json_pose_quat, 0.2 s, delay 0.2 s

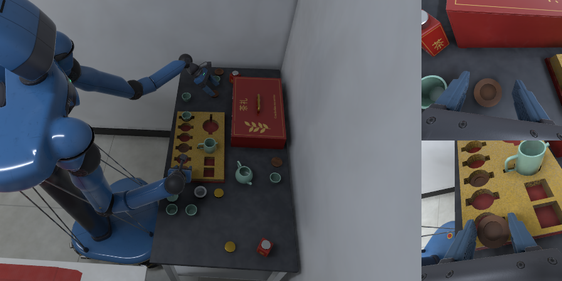R 407 -151 84, 31 63 -71, 90 -44 0, 53. L 736 288 50, 55 -45 -71, -63 -78 0, 72. Base. Camera 275 -839 1313, 20 53 -82, 93 -37 -1
{"right": {"position": [0.407, -0.151, 0.084], "rotation": [0.200, -0.787, -0.487, -0.322], "gripper": 0.053}, "left": {"position": [0.736, 0.288, 0.050], "rotation": [0.129, 0.872, -0.307, 0.360], "gripper": 0.072}, "base": [0.000, 0.000, 0.000]}

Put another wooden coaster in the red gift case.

{"right": {"position": [0.402, -0.126, 0.060], "rotation": [0.210, -0.773, -0.506, -0.320], "gripper": 0.043}, "left": {"position": [0.737, 0.289, 0.037], "rotation": [0.125, 0.872, -0.306, 0.361]}}
